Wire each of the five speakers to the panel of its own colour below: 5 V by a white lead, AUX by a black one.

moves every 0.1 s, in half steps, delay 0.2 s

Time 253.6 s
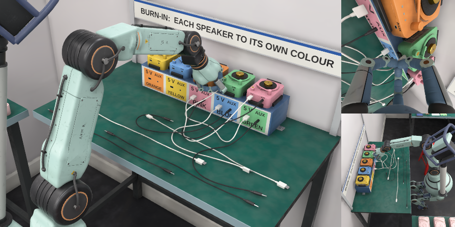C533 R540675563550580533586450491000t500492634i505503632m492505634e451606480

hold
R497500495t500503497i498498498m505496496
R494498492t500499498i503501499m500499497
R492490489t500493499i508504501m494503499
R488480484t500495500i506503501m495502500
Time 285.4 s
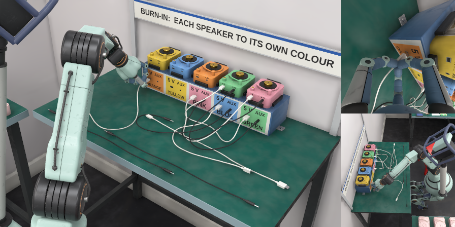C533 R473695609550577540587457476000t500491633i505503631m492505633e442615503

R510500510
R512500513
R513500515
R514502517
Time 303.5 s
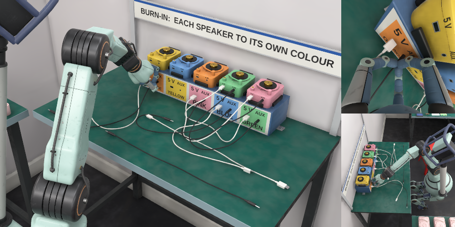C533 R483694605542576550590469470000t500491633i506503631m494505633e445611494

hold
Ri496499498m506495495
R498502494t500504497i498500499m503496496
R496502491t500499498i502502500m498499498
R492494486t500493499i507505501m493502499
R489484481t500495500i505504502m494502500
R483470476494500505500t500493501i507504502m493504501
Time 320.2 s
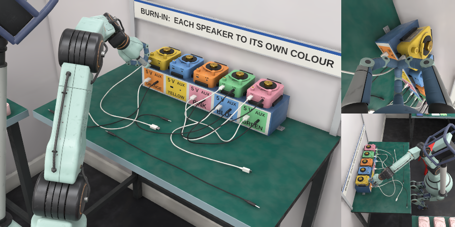C533 R475676612549573547587454481000t500491633i505503631m492505633e442612498

R512500513i485491487
R512500513
R512502516
hold
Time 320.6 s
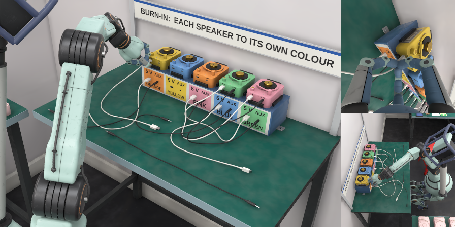C533 R476675613549573547587454481000t500491632i504503631m491505633e442613499

hold
hold
R507502507t500512492i489494490m515492488
R503500500t500510494i492495493m513494491
R498500497t500508495i493496495m511495493
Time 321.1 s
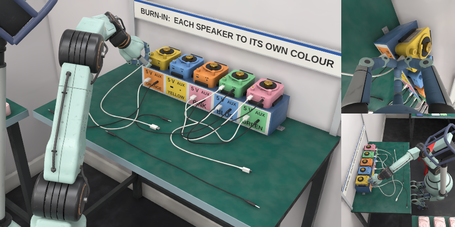C533 R476675613549573547587454481000t500490632i504502631m491504632e442613499

R495500494t500507496i494497496m509495494
Rt500506497i496498497m507496495
R498500497t500504497i497498498m506497496
Rt500505497m506496496
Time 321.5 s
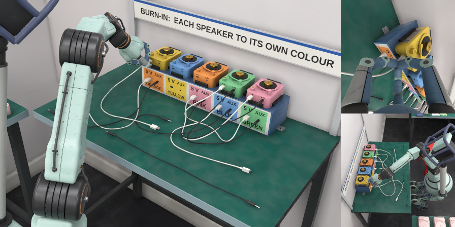C533 R476675613549573547587454481000t500491633i505503632m492505633e442612497

Rt500504497m505496496
hold
R498500497t500502498i499499499m503497497
R495498494t500498499i504502500m499500498
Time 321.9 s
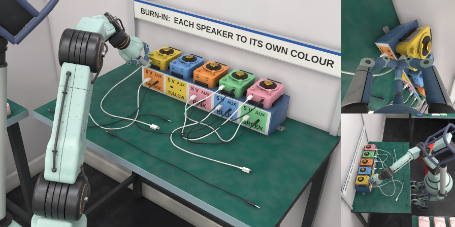C533 R476675612549573547587454481000t500491633i505503632m492506633e442612497

R490490490t500493499i508505500m494502499
R488480484498500501500t500495500i506504501m496502500
R484468477492502506500t500494500i507504501m494503501
R479464468485504513500
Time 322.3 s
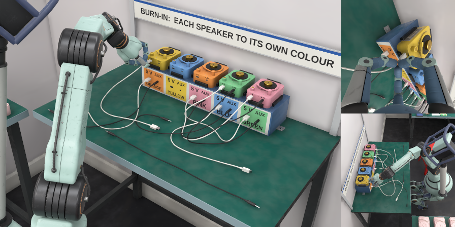C533 R474673610549573547587454482010t500486632i511506632m489506632e441610495

R482480458484514516500t500497500m497502500
R491500450487524517500
R500516448494530516500
R508528445499534513500
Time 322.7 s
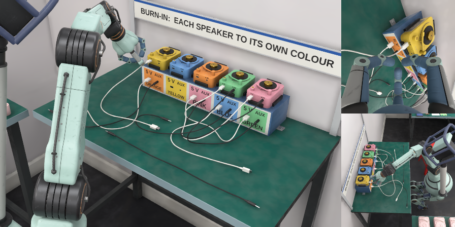C533 R470669601544583535589462477018t500483632i515509633m485508632e441609492

R510534446501536512500
R509534447503536510500
R509534447503536510500
R510532446501536512500
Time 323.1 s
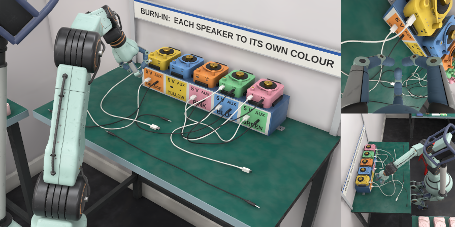C533 R472676589544586524583470453019t500483632i515509633m485509632e442607488

R508532445500536510500
R506530444500536507500
R506530444500536507500
R505532442500538507500
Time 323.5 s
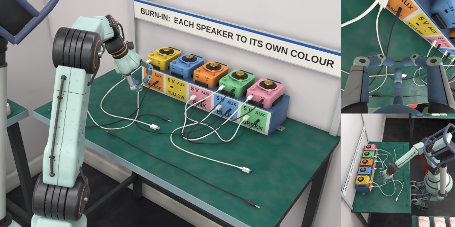C533 R474683577543589514570477432019t500483632i515509633m485509632e442605483

R504530443499538506500
R504528443499536506500
R502530442499536506500
R502530442498536504500
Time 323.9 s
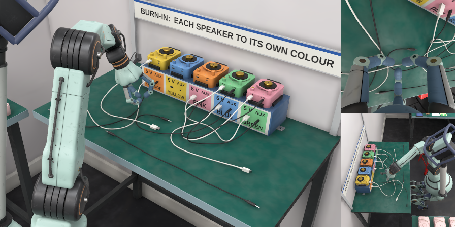C533 R475690563541591503549481415019t500483632i515509633m485509632e442604480

R506532447498536504500
R510532459500532503500
R514528485500522503500
R517524510
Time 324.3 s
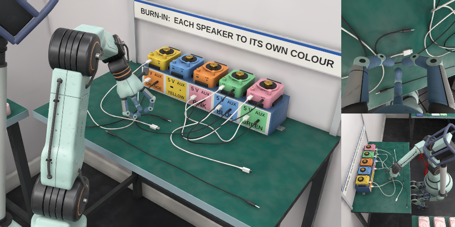C533 R476697552538592492526482405019t500483632i515509633m485509632e443604477

R513514515
R506506505500500500500
R500500500
hold
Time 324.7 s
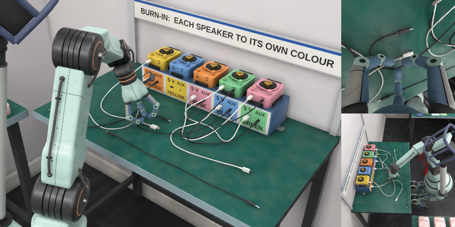C533 R478700553536593490521481404019t500483632i515509633m485509632e444605481

hold
hold
R514504495
R523510491
R523518491
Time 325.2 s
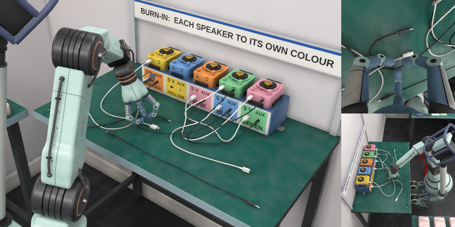C533 R479700553536593490522482404019t500483632i515509633m485509632e444605481

R517522493
R509522496
R503516498
R500510500
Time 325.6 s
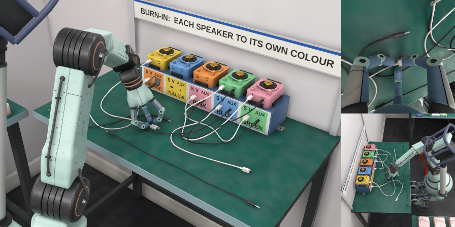C533 R483705551536593490522481404019t500483632i515509633m485509632e444605482

hold
hold
Rt500504501i496497500m503498501
hold
Rt500504501i496497500m503497501
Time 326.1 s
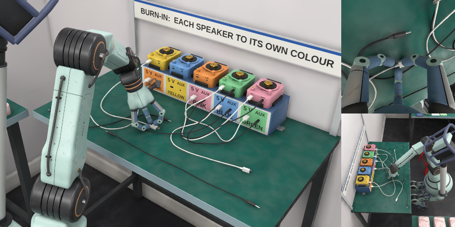C533 R483706551536593490522482404017t500484632i514508633m486509632e444606482

Ri498499500m500499500
Rt500502499i497499498m503498498
Rt500504497i494497497m507496496
Rt500505497i493496496m509495495
hold
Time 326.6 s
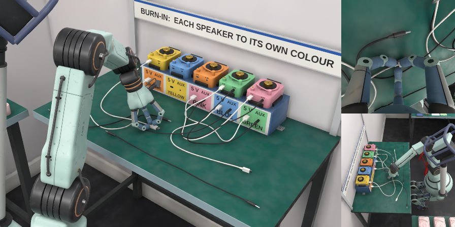C533 R483706551536593490522482404010t500488632i511506631m487508632e444606482

Ri496498498m507495496
Rt500504498i497499499m505496497
hold
Ri497498499
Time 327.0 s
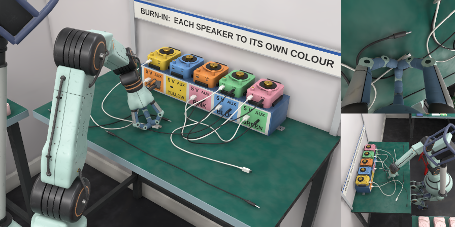C533 R483706551536593490522482404002t500490631i506503629m492506631e445606483

Ri496498499
Rm505496497
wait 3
R500498500i497499499
R500490500
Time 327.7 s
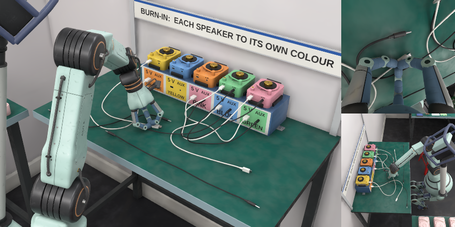C533 R483706551536593490522482404001t500490632i506503629m492506631e444606483

R498478501t500505497i496498498
R497468502m505496496
R495464503m506496496
R495468503t500505497
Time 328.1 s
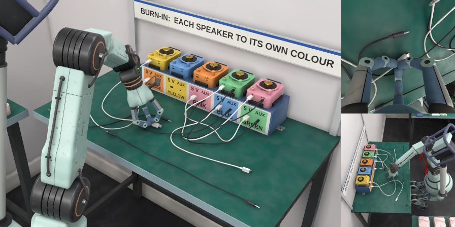C533 R483702551536593490521482404001t500491632i505503630m492506632e444605481

R498482501
R501494502i496497497
hold
R500500500
